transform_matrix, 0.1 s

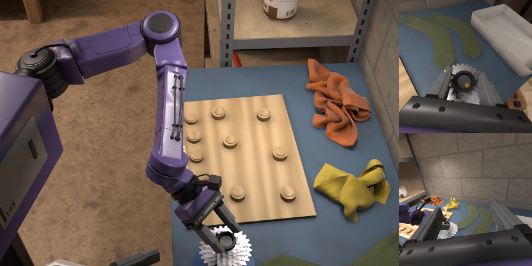R 505 -168 356, 73 68 -7, 69 -72 9, 94. L 560 54 150, 72 -28 -64, -36 -93 0, 53. Base. Camera 673 -536 1210, -18 62 -76, 96 28 0
right matrix: -0.014 0.686 0.728 0.505 0.115 -0.722 0.682 -0.168 0.993 0.094 -0.069 0.356; gripper: 0.094
left matrix: 0.597 -0.364 0.715 0.560 -0.234 -0.932 -0.279 0.054 0.767 -0.001 -0.641 0.150; gripper: 0.053
base: 0.000 0.000 0.000

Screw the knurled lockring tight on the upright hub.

left matrix: 0.695 -0.364 0.620 0.561 -0.275 -0.931 -0.238 0.054 0.664 -0.005 -0.748 0.149
